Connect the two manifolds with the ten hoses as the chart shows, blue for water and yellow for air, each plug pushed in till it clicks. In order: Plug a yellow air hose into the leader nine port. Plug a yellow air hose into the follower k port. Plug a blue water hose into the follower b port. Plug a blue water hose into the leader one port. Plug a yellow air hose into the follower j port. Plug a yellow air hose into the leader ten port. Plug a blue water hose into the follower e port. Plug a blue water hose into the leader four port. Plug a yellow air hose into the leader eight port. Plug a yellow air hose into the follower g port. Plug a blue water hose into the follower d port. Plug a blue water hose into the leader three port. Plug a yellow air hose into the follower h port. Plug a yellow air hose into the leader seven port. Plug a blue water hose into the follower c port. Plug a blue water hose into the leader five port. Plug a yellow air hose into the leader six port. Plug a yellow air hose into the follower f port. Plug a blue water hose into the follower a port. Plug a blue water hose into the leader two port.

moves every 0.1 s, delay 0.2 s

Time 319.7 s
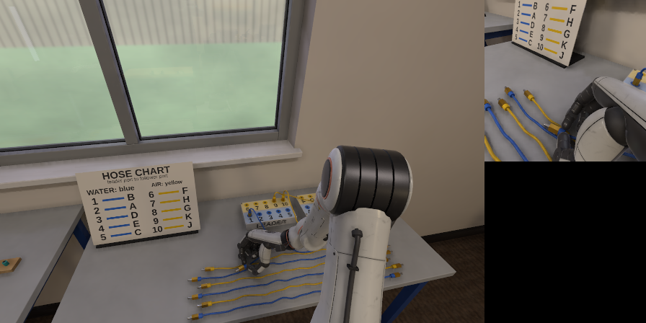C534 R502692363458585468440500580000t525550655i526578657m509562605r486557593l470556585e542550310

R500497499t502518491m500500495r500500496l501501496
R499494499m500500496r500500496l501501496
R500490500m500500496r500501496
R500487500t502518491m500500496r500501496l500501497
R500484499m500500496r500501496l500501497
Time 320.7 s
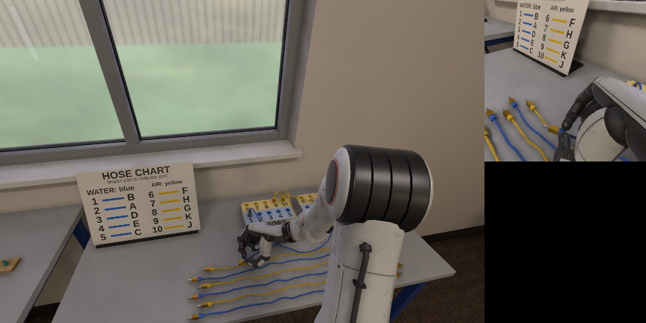C534 R501681363458585469440500580000t524551655i526578657m509563591r486558581l469558573e540545302

Rr500502499
hold
hold
hold
R501486501500500499500
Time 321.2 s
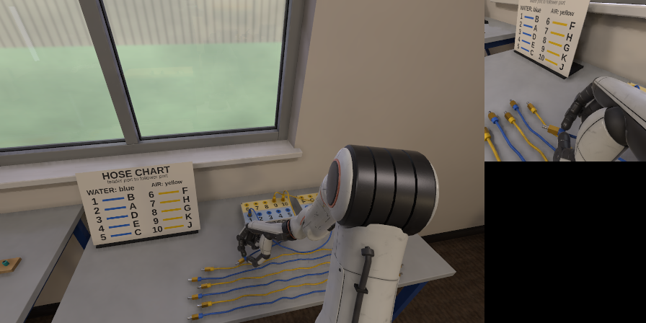C534 R501679363458585468440500580000t524551655i527577658m509564589r486561579l469560572e540544300

R502472504502501497500
R504463506505501492500
R505459508507501487500
R505460510508501484500
R506463512508501483500
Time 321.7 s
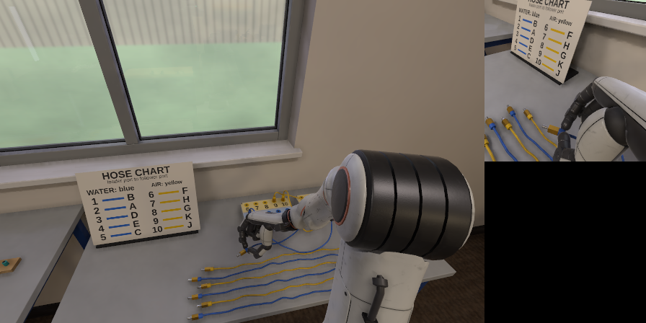C534 R503668365464590473442501581000t524551655i527577658m509564589r486561579l469560572e537540289

R507468513508501484500
R508471514508501484500
R510475517508502484500
R511478520509502484500
R512483521509501484500
